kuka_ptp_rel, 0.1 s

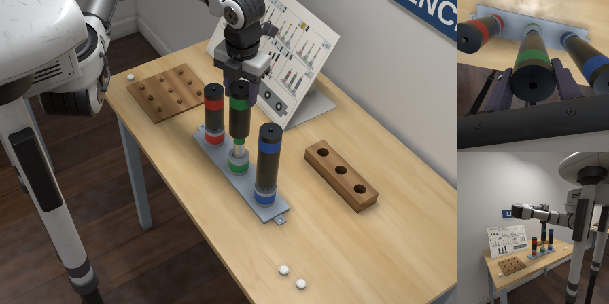R joints -55 97 77 132 76 95 77, 576 -72 267, 0 0 -100, 41 -91 0, 50. Torso joints 670. Base. Camera 67 -784 1074, 37 55 -75, 83 -55 0

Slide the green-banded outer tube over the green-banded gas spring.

PTP_REL {A1 -0.06, A2 -0.89, A3 2.07, A4 0.50, A5 2.05, A6 -0.96, A7 -0.13}
GRIP(39.8)
